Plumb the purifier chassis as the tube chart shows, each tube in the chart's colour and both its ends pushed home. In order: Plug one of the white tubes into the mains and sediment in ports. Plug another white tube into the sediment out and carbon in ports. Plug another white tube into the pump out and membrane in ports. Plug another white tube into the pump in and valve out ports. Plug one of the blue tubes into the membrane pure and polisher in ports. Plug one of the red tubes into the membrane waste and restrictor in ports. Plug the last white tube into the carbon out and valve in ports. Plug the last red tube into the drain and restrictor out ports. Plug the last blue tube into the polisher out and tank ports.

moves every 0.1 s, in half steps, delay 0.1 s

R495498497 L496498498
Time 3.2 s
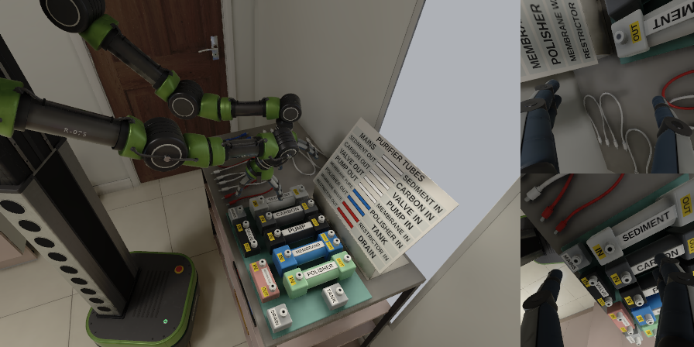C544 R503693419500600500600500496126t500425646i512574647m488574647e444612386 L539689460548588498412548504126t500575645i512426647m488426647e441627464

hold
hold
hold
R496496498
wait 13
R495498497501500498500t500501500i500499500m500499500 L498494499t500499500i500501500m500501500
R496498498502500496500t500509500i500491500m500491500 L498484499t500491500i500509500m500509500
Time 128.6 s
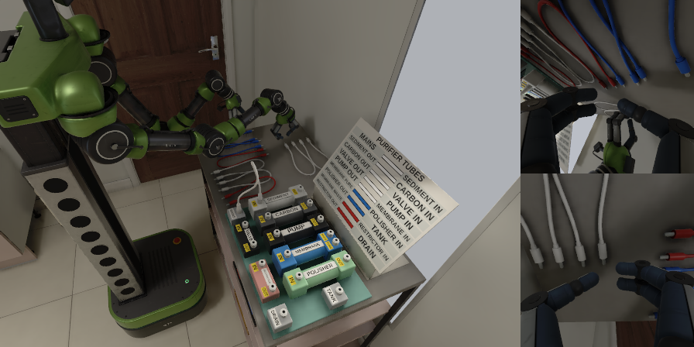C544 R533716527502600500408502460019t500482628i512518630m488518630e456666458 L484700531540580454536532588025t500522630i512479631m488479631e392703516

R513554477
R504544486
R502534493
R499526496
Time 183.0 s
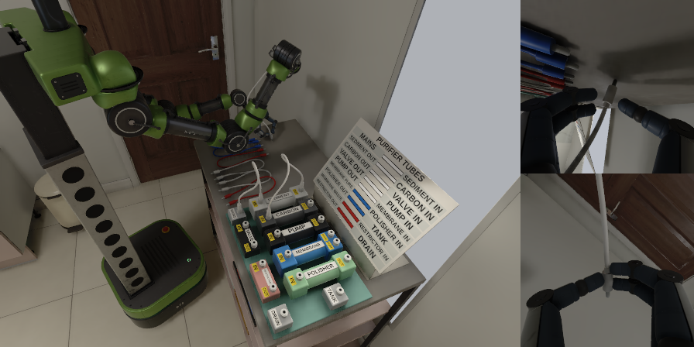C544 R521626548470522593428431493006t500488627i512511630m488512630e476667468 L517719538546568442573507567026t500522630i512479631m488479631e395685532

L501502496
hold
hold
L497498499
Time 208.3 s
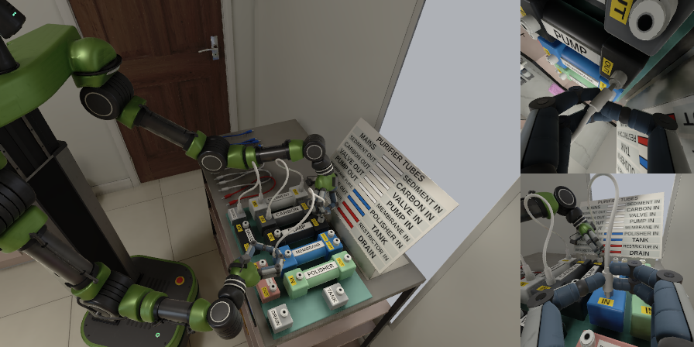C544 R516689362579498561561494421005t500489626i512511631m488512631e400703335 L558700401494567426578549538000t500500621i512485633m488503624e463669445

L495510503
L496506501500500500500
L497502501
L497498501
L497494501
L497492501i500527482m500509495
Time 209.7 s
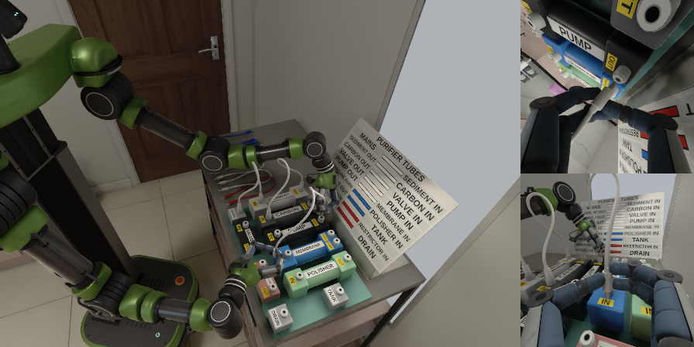C544 R516689363579498561561494421005t500489626i512511631m488512631e400703335 L558697401494567426578549538000t500502624i512484635m488502626e463669445

hold
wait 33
L499502497501500503500
L501508496501500509500
L504512495503500509500
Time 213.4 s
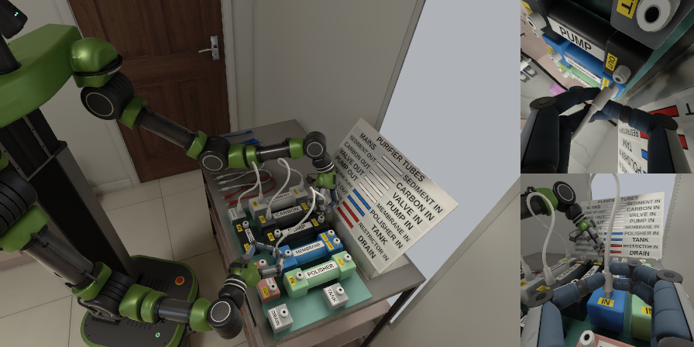C544 R516689363579498561561494421005t500489626i512511631m488512631e400703335 L558697401494567426578550538000t500502624i512484635m488502626e463669445

L501514496
L499516497
L498518499
L498516499
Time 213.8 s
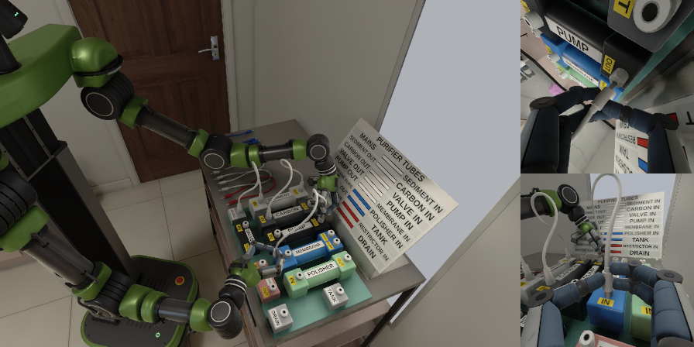C544 R516690363579498561561494421005t500489626i512511631m488512631e400703335 L559700401491567427576552539000t500502624i512484635m488502626e465666444

L497516501
Lt500493497i500520488m500504498
L497510501499500502500t500491495i500522487m500505497
Lt500489493i500524485m500507496
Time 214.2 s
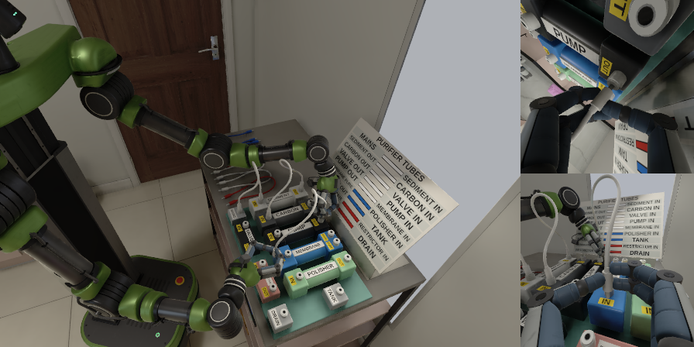C544 R516689363579498561561494421005t500489626i512511631m488512631e400703335 L559701401491567427576552539000t500501623i512484635m488502626e465666444

Lt500488491i500526483m500509494
L496506501t500486489i500528481m500510493
Lt500485488i500529480m500511492
Lt500486489m500510493
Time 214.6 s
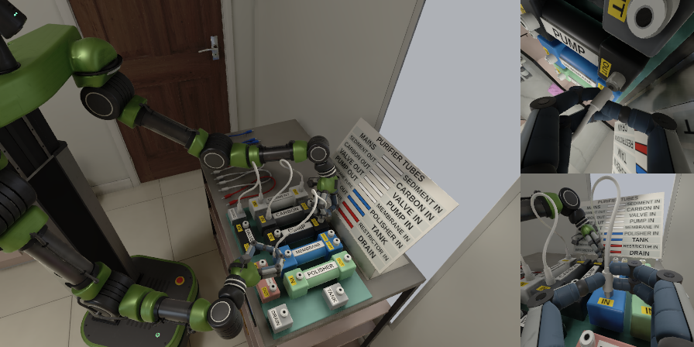C544 R516689363579498561561494421005t500489626i512511631m488512631e400703335 L559702400491567427576553539000t500500622i512485634m488503625e465665444

L497506501
hold
L497506501
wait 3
L497508501
L497510501
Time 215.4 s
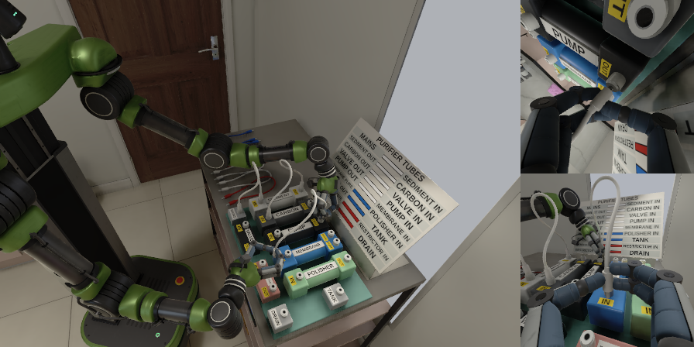C544 R516689363579498561561494421005t500489626i512511631m488512631e400703335 L559702400491567427576553539000t500500622i512485634m488503625e465665444

L497512501
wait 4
L497504501t500487491i500526484m500509495
L497500501t500495497i500520487m500501499
L497498501t500510504i500506493m500488504
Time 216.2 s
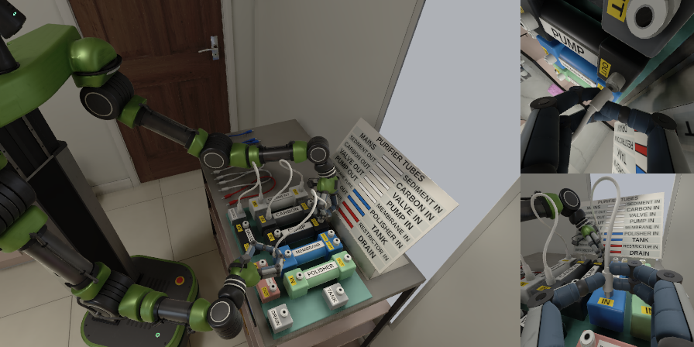C544 R516689363579498561561494421005t500489626i512511631m488512631e400703335 L559702400491567427576553539000t500500622i512485634m488503625e465665444

L497496501501500498500t500519507i500497496m500481505
L496494501508500496500t500520507i500496496m500479505
L495488503519500494500t500514505m500481504
L491478508537498491500t500509502i500498498m500486502
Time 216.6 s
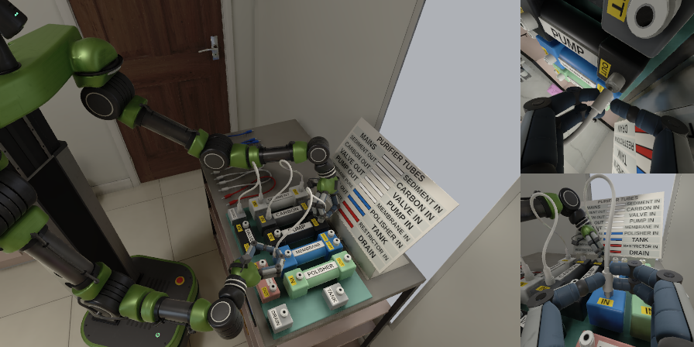C544 R517690363579498561561494421005t500489626i512511631m488512631e400704335 L559702400492569428576551540018t500518629i512481631m488484630e465666443

L488470511555498487500t500503501
L487464513580496482500t500499500
L486462510597496480500i500501500m500499500
L488466504605494476500i500501501m500501500
